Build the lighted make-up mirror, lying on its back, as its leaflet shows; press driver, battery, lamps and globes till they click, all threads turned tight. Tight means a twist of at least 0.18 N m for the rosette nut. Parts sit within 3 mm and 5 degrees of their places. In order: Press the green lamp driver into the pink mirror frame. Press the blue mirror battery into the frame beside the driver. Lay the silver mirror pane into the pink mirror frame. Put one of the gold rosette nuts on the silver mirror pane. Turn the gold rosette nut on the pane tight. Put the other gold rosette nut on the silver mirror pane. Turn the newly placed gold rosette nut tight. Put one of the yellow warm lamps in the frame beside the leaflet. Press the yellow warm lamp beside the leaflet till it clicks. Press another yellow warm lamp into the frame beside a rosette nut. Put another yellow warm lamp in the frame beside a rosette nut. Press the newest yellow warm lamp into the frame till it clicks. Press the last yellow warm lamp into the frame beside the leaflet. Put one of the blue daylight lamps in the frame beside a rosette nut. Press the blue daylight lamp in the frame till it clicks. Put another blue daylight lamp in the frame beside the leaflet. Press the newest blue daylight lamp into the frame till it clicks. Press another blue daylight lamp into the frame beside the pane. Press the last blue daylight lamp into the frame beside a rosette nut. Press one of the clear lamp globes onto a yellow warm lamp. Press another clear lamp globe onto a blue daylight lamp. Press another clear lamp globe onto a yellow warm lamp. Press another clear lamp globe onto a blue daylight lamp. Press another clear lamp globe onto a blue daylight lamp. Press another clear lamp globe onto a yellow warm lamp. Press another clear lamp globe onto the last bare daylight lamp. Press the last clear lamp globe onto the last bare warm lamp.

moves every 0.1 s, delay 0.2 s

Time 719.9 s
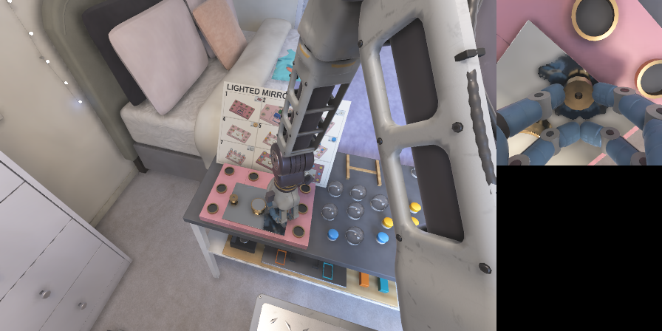C550 R524654332500600500547500412021t518482646i518518647m482507643r482494643e531500310

R501500498500486500500i500500499m500500499r500501499
R502500497500477500500t500499500
R504500496500462500500i500501500m500501500r500499500
R506500495500449500500t500497500i500502500m500503500r500497500
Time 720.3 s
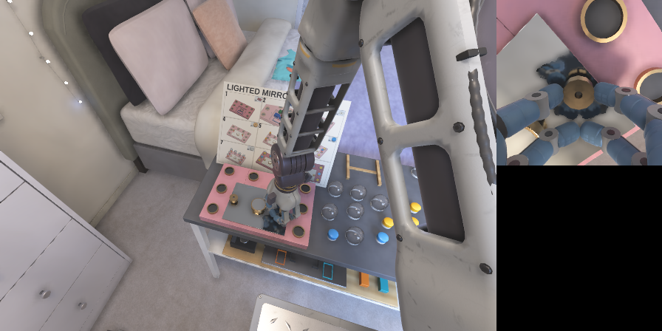C550 R524653331500600500561500421024t518480646i518520647m482508643r482493643e531500310

R508500495500443500500t500496500i500503500m500504500r500496500
R509500497500442500500t500497500
R509500500500442500500t500499500i500501500m500509502r500491502
R509500501500442500500t500501500m500510503r500490503
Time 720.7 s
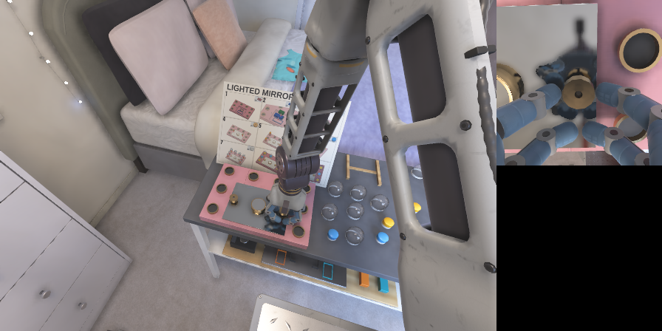C550 R527653329500600500599500483031t518476646i518523647m482511643r482490643e532499310

R509500503500441500500m500509503r500490503
R508500505500441500500m500506502
R506500507500442500500r500496501
R505500508500442500500
